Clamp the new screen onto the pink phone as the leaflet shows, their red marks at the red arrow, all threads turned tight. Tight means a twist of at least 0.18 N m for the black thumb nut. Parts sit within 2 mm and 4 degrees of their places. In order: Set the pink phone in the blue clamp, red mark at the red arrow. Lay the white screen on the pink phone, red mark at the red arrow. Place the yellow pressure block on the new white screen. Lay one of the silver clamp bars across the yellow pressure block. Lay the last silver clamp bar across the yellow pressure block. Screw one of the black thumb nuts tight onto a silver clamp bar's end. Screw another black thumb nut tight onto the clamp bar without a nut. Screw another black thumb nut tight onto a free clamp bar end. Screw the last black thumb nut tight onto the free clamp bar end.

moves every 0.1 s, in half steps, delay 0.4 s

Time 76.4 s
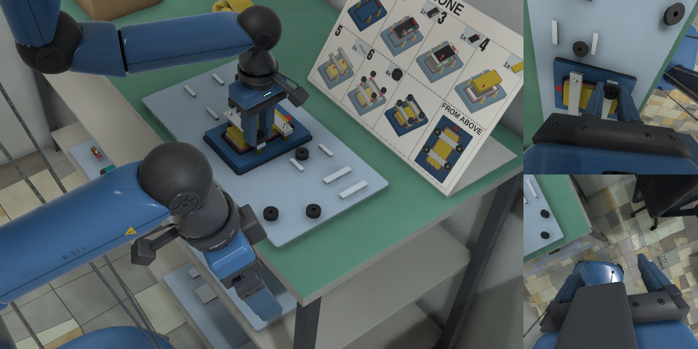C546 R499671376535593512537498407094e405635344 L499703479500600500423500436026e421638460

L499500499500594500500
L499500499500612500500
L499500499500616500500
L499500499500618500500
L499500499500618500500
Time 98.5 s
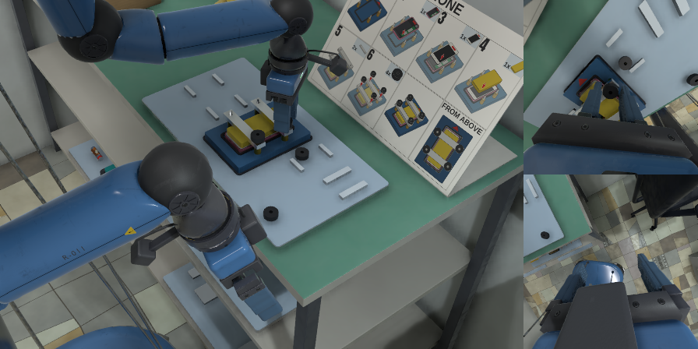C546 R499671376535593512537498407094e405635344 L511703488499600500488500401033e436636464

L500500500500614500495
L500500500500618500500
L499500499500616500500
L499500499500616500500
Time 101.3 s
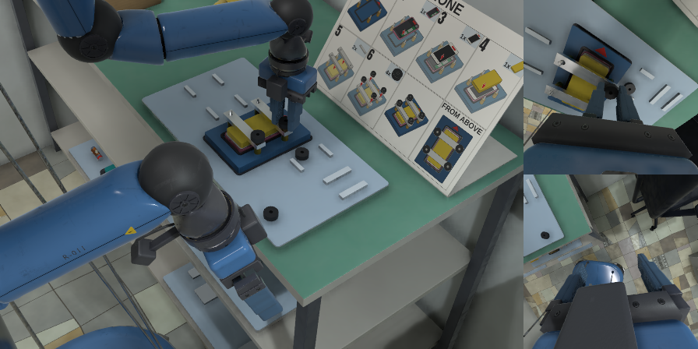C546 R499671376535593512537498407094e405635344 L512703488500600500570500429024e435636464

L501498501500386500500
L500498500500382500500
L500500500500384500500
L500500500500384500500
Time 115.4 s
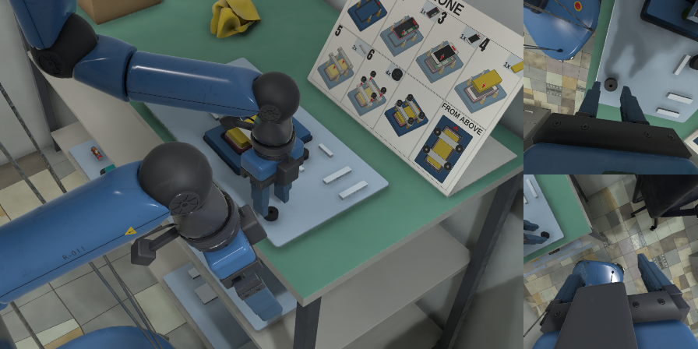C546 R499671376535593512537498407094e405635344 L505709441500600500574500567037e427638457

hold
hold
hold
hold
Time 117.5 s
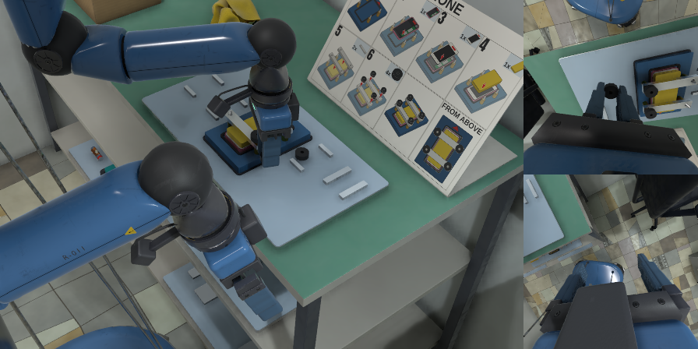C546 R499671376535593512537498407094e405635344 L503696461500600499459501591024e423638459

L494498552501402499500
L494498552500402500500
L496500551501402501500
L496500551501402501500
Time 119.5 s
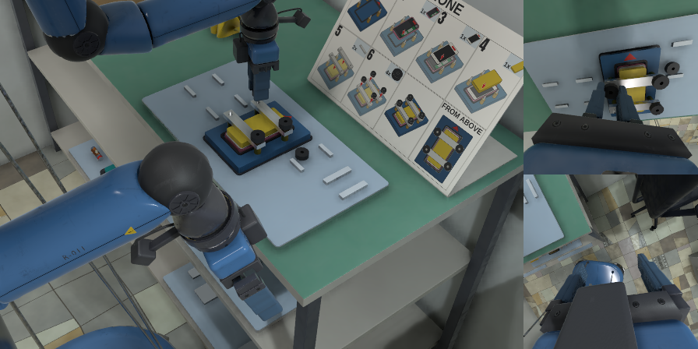C546 R499671376535593512537498407094e405635344 L499700506500600500529500404024e430637466

hold
L499500501
L499502501
L500506500
L500508500
L500508500
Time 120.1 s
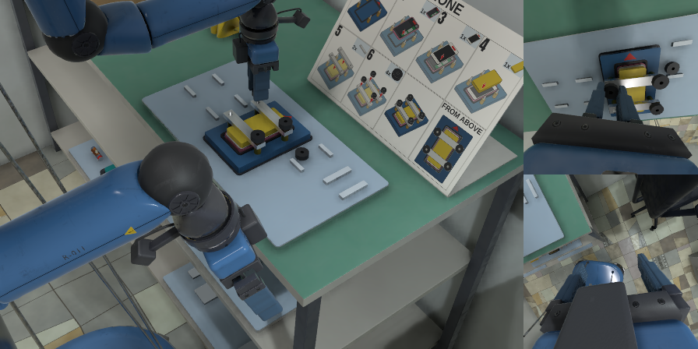C546 R499671376535593512537498407094e405635344 L499700506500600500529500404024e430637466

L499510499
L499510499
L500500500
hold
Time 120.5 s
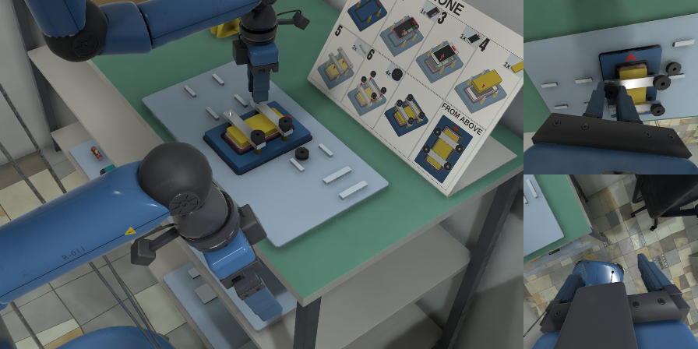C546 R499671376535593512537498407094e405635344 L499701506500600500529500404024e430637466

hold
hold
hold
hold
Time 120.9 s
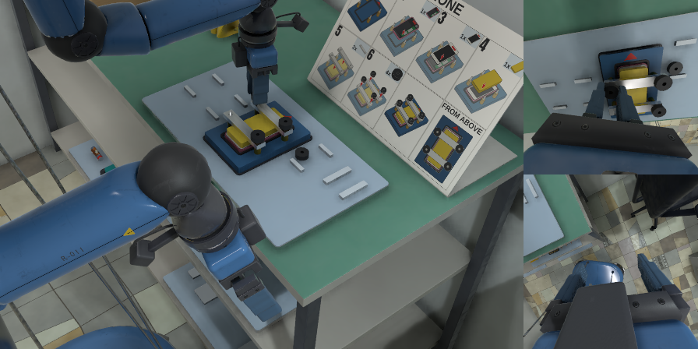C546 R499671376535593512537498407094e405635344 L498701506500600500529500404024e430637466

hold
L500504500
L500508500
hold
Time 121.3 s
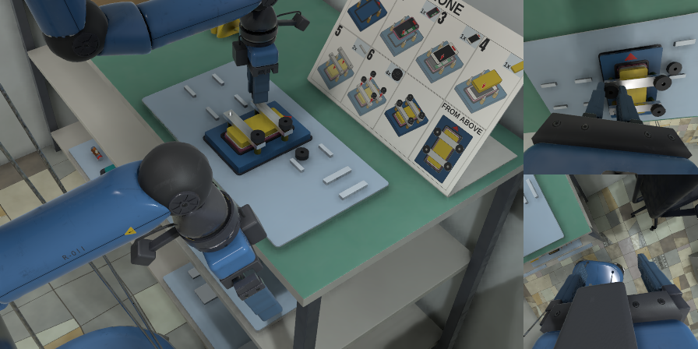C546 R499671376535593512537498407094e405635344 L498701506500600500529500404024e430637466

hold
hold
L501500501501548499500
L501500501501598499500
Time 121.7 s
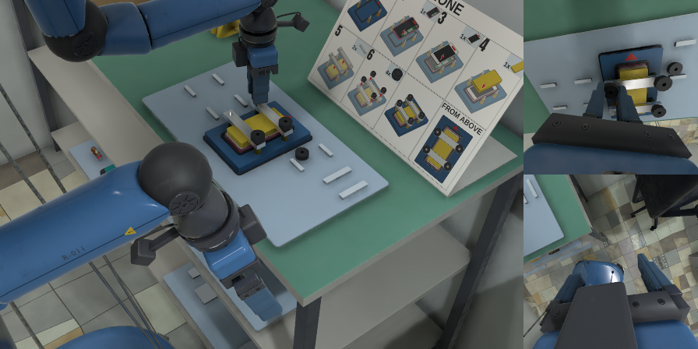C546 R499671376535593512537498407094e405635344 L498702506500600500529500404024e429637466

L501500501500616500500
L503500500500616500500
L503500500500616500500
L501500499500616500500
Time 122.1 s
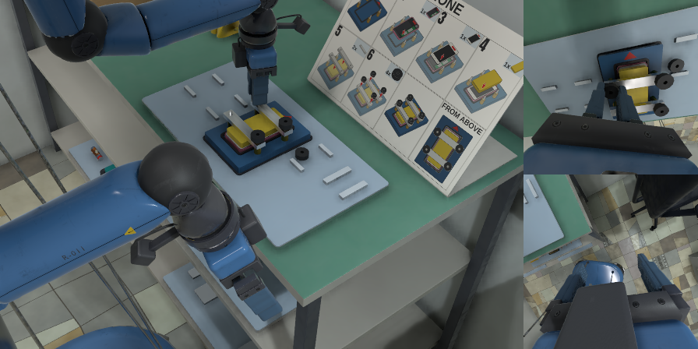C546 R499671376535593512537498407094e405635344 L498702506500600500504500400024e429637466

L501500499500616500500
L501500499500616500500
L501500499500616500500
L501500499500616500500
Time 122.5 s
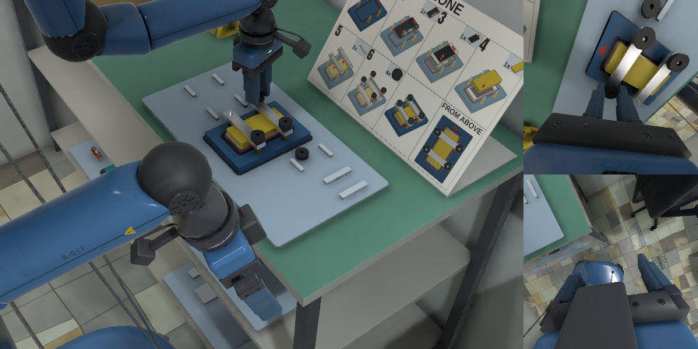C546 R499671376535593512537498407094e405635344 L498702506500600500425500434024e429637466

L501500499500616500500
L500500497500616500500
L499500499500616500500
L499500499500616500500
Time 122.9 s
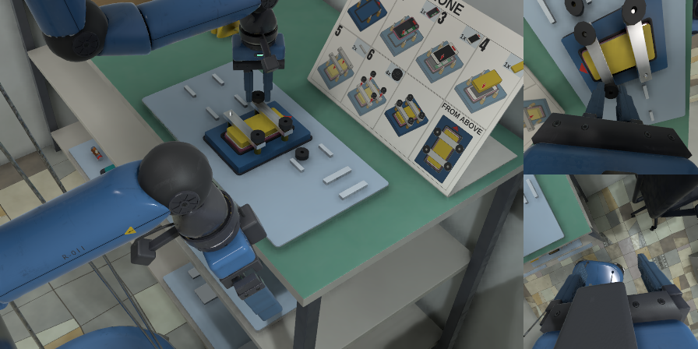C546 R499671376535593512537498407094e405635344 L499702506500600500401500516024e430637466

L499500499500616500500
L499500499500616500500
L499500499500616500500
L499500499500616500500
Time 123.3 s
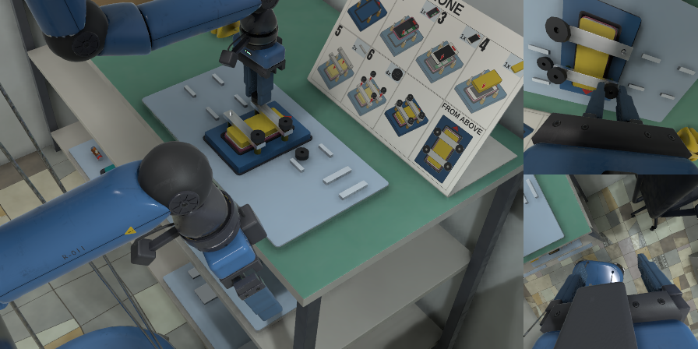C546 R499671376535593512537498407094e405635344 L499702506500600500450500587024e430637466

L500500500500616500500
L499500501500616500500
L499500501500616500500
L499500501500616500500
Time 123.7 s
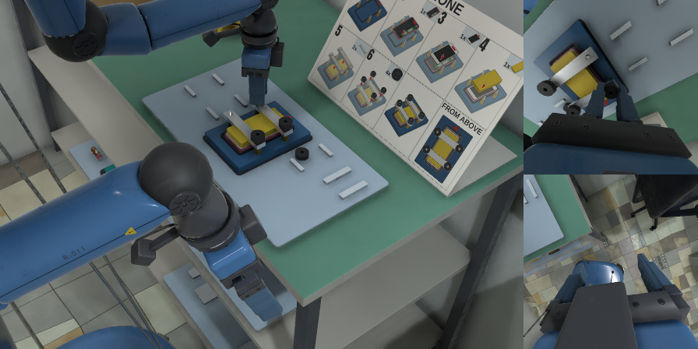C546 R499671376535593512537498407094e405635344 L499703506500600500536500593024e429637466

L499500501500616500500
L499500501501616501500
L500500503503614500500
L501500501500608500510
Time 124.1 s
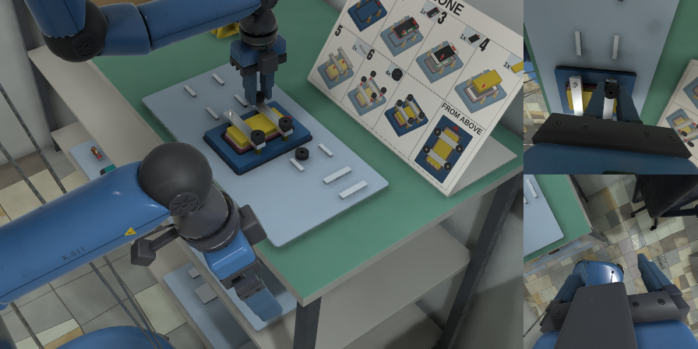C546 R499671376535593512537498407094e405635344 L499703506500600500591500541024e430637466

L501500501500570500509
L501500501501520499500
L500500500500458500500
L500500500500408500500
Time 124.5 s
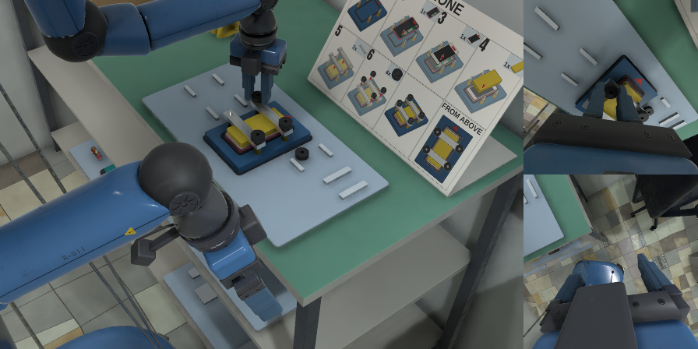C546 R499671376535593512537498407094e405635344 L498703506500600500584500446024e430637466

L500498500500386500500
L499498499500384500500
L500500500500384500500
L500500500500384500500
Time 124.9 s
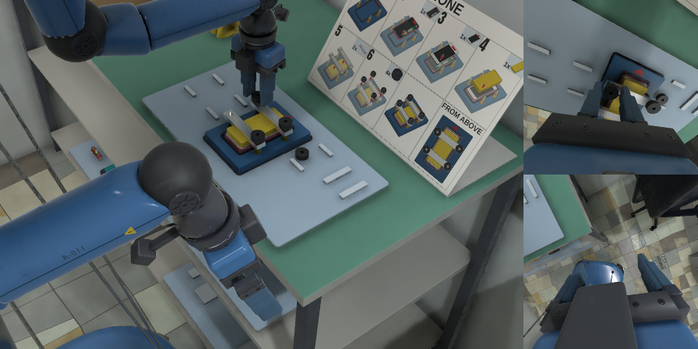C546 R499671376535593512537498407094e405635344 L499703506500600500586500449033e429637466

L500500500500382500500
L500500500500384500500
L500500500500384500500
L500498500499384499500
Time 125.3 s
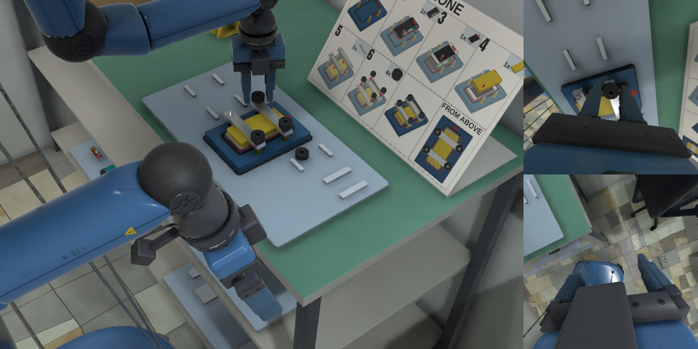C546 R499671376535593512537498407094e405635344 L499703506500600500594500535033e429637466

L500498500499384499500
L500500500500384500500
L500500500500384500500
L500500500500384500500
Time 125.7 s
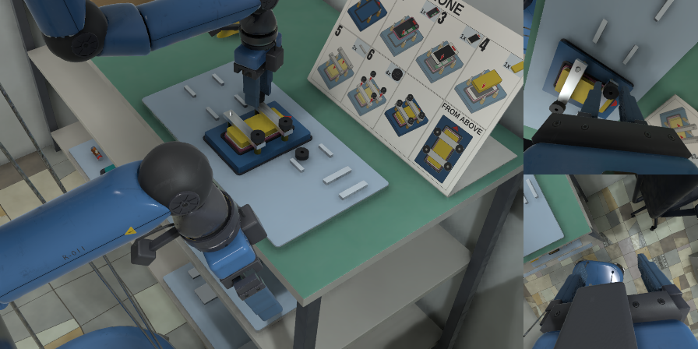C546 R499671376535593512537498407094e405635344 L499703506500600500531500595033e429637466

L500500500499384499500
L500500500499384499500
L500500500500382500500
L500498500500384500500
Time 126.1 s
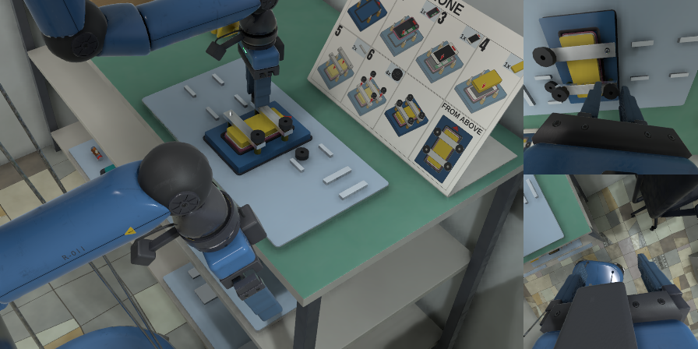C546 R499671376535593512537498407094e405635344 L499703506500600501455500589033e429637466

L500498500499384499500
L500500500499384499500
L500500500500384500500
L500500500500384500500
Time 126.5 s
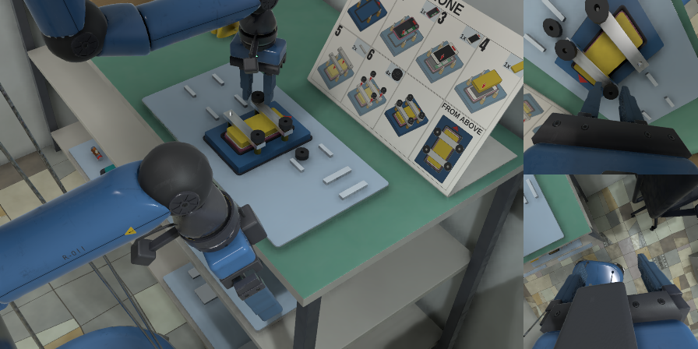C546 R499671376535593512537498407094e405635344 L499703506500600501402500521033e429637466

L499500499500384500500
L499500499499384499500
L500498500499384499500
L500498500500392500488
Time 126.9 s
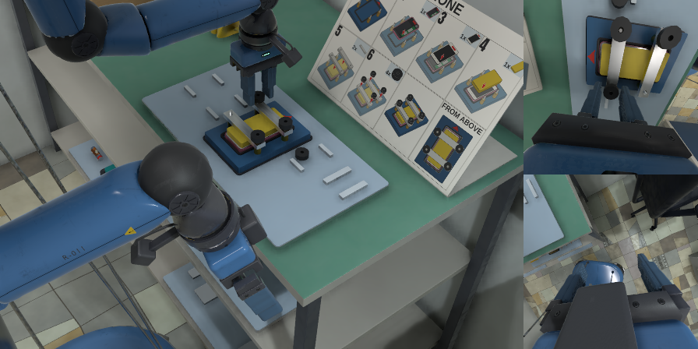C546 R499671376535593512537498407094e405635344 L499703506500600501430501429033e429637466

L500500500500430500500
L500500500500480500500
L500500500500542500500
L500500500500592500500
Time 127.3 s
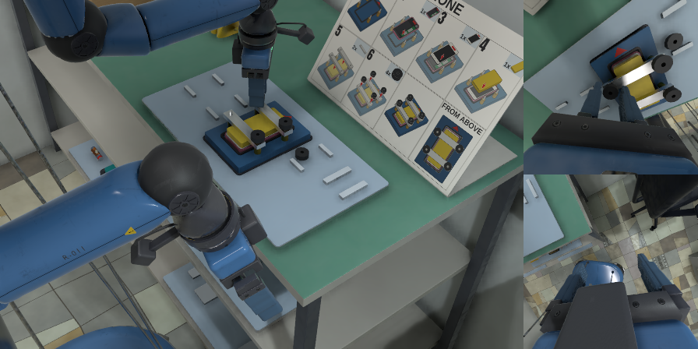C546 R499671376535593512537498407094e405635344 L499703506501600500500500400033e429637466

L500500500500614500500
L500500500500616500494
L500500500500616500500
L500500500501616501500
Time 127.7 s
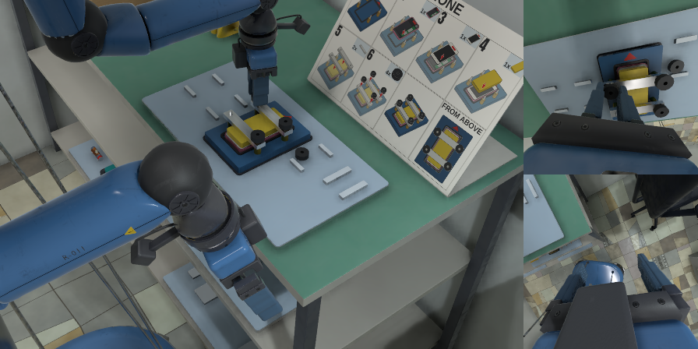C546 R499671376535593512537498407094e405635344 L499703506500600500517500401026e429637466

L500500500500616500500
L500500500500616500500
L500500500501618499500
L500500500500618500500
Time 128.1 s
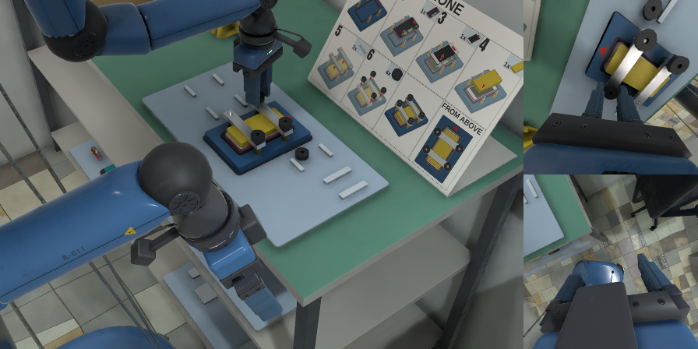C546 R499671376535593512537498407094e405635344 L499703506500600500427500432026e430637466

L500500500500616500500
L500500500500616500500
L500500500500616500500
L500500500500616500500
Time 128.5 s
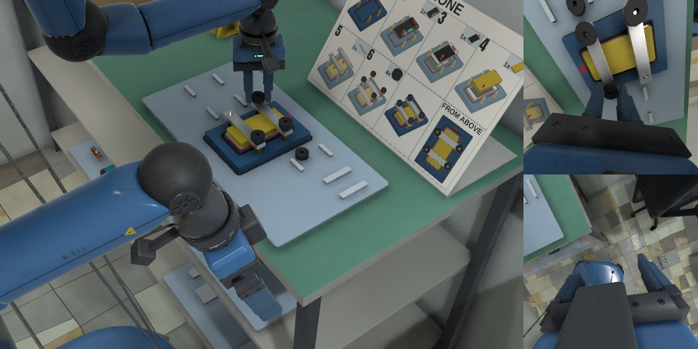C546 R499671376535593512537498407094e405635344 L499703506500600500401500515026e430637466

L500500500500616500500
L500500500500618500500
L500500500501618499500
L500500500501616499500
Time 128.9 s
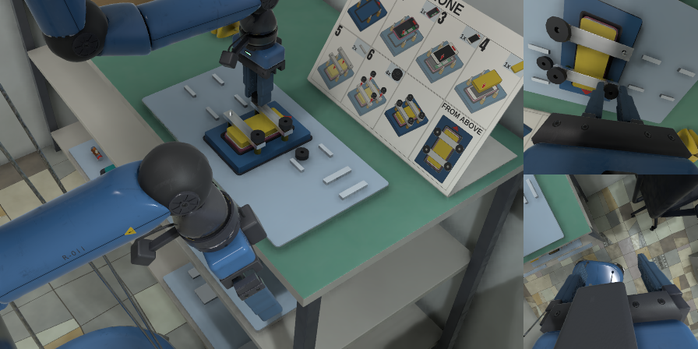C546 R499671376535593512537498407094e405635344 L499703506500600500449500586026e430637466

L500500500500616500500
L500500500500616500500
L500500500500616500500
L500500500500616500500
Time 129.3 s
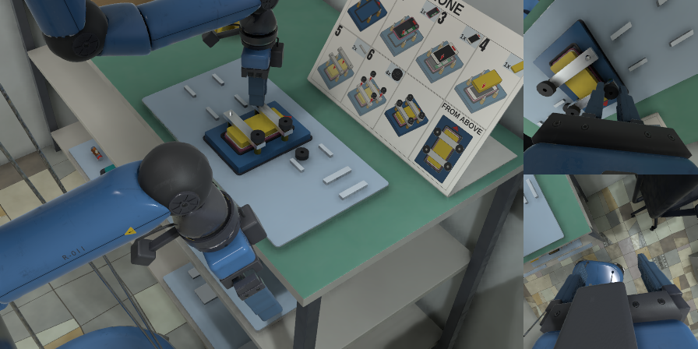C546 R499671376535593512537498407094e405635344 L499703506501600500536500593026e429637466

L500500500501616499500
L500500500501608499500
L500500500501568499500
hold
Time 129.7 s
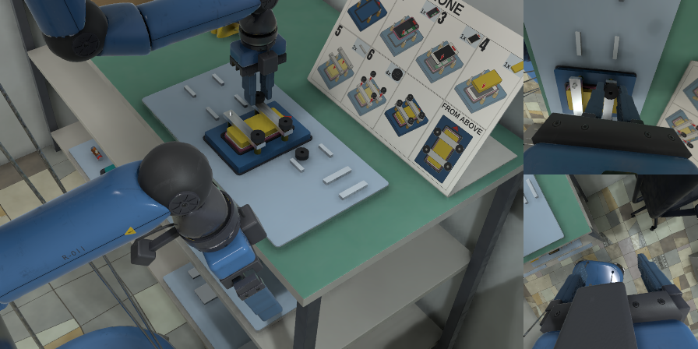C546 R499671376535593512537498407094e405635344 L499703506500600500595500531026e430637466

L500500500500504500500
hold
hold
L500500500500502500510
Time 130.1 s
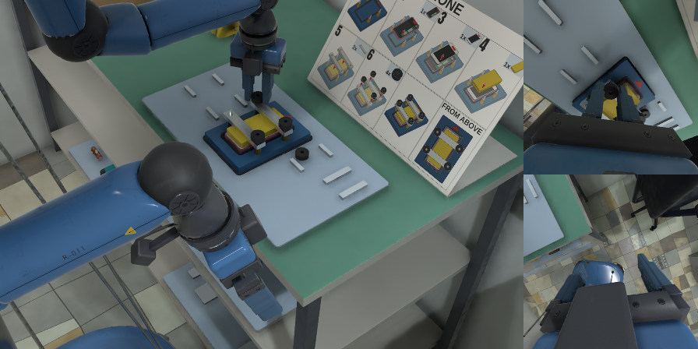C546 R499671376535593512537498407094e405635344 L499703506500600500595500469026e429637466

L500500500500496500507
L500500500500454500500
L500500500500408500500
L500498500500388500500
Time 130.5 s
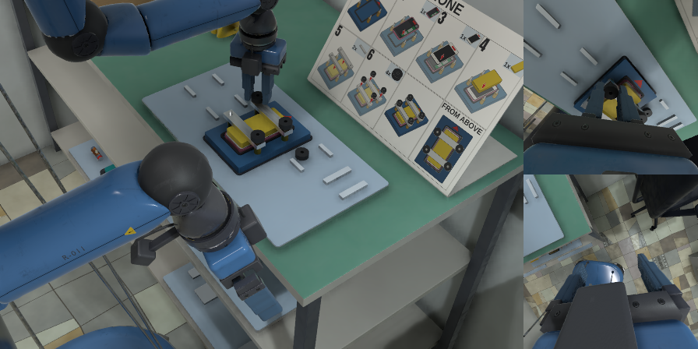C546 R499671376535593512537498407094e405635344 L499703506500600500595500468026e429637466

L500498500500384500500
L500500500500384500500
L500500500500384500500
L500500500500384500500
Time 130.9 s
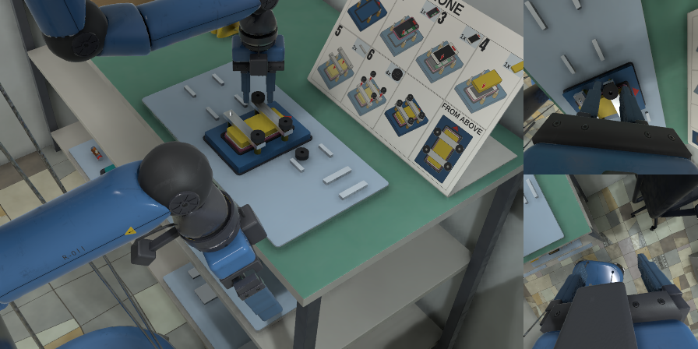C546 R499671376535593512537498407094e405635344 L499703506500600500597500525033e429637466

L500500500500384500500
L500500500499384499500
L500498500499384499500
L500498500500384500500
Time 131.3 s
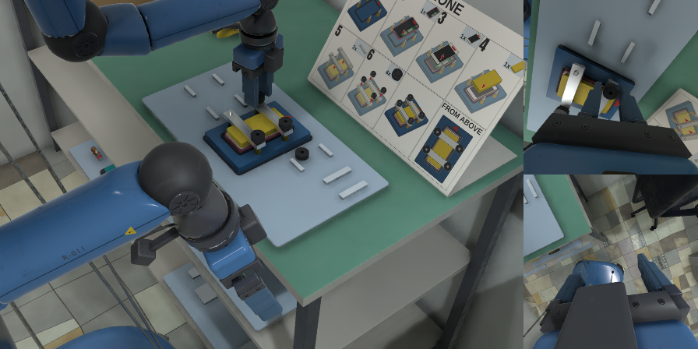C546 R499671376535593512537498407094e405635344 L499703506500600500542500591033e430637466

L500500500500382500500
L500500500500382500500
L499500499499384499500
L500500500499384499500
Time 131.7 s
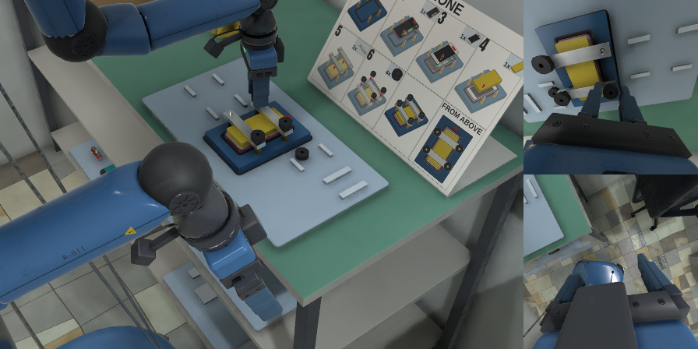C546 R499671376535593512537498407094e405635344 L499703506500600500455500589033e429637466

L500500500500384500500
L500498500500384500500
L500498500499384499500
L500500500499384499500
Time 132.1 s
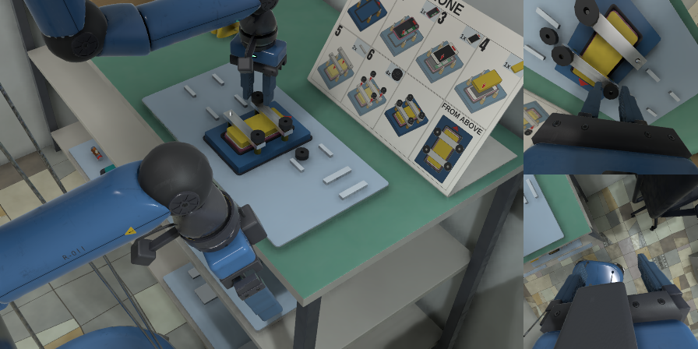C546 R499671376535593512537498407094e405635344 L499703506501600500402501521033e429637466

L500500500500384500500
L500500500500384500500
L500500500500384500500
L499500499500384500500
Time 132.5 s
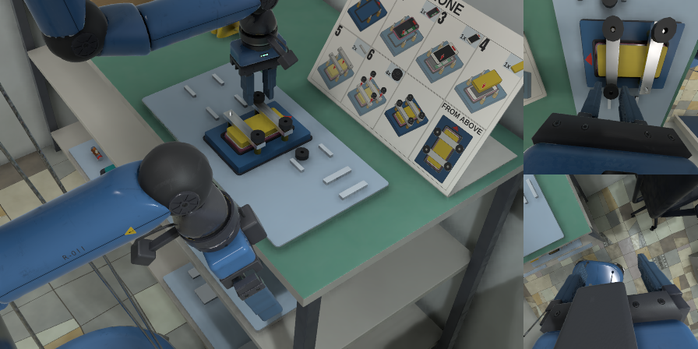C546 R499671376535593512537498407094e405635344 L499703506501600500416501446033e429637466

L499498499500392500489
L500500500500430500500
L500500500500480500500
L500500500500542500500
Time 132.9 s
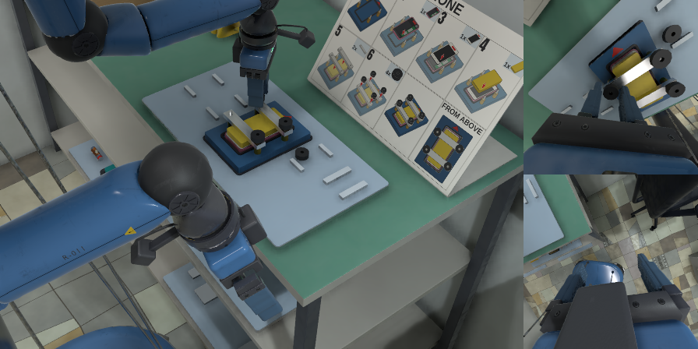C546 R499671376535593512537498407094e405635344 L499703506500600500501500400033e430637466

L500498500500594500500
L500498500500614500500
L500498500500616500495
L500498500500616500500
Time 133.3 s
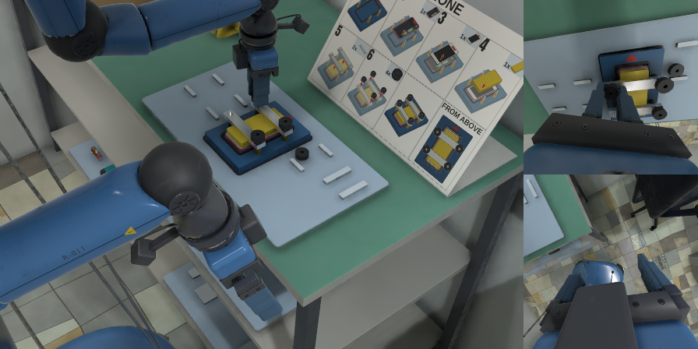C546 R499671376535593512537498407094e405635344 L499703506500600500525500403025e430637466

L500498500500616500500
L500498500500616500500
L500498500500618500500
L500498500500618500500
